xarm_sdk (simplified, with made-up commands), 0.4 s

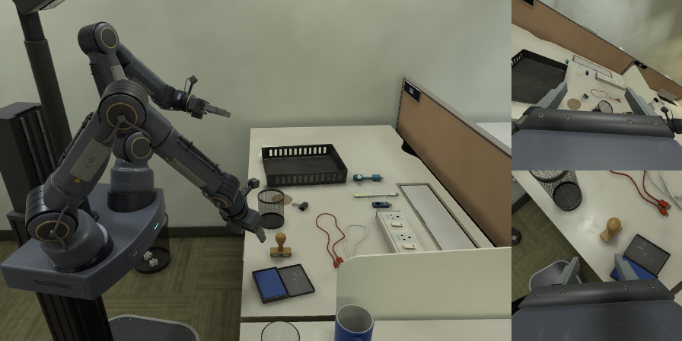R 492 39 113, 20 43 -88, 91 -42 0, 66. L 315 424 345, 97 3 -24, 12 -91 40, 110. Camera 716 -872 796, -20 87 -45, 98 21 -3
right.set_servo_cartesian([492.1, 39.4, 112.7, -179.9, -28.1, 65.1])
right.set_gripper_position(509)
left.set_servo_cartesian([315.1, 423.6, 344.8, 121.5, -62.2, 63.1])
left.set_gripper_position(850)

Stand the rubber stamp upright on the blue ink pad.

right.set_servo_cartesian([543.2, 73.6, 104.5, -179.8, -28.4, 65.0])
left.set_servo_cartesian([315.3, 423.7, 344.6, 121.5, -62.3, 63.1])
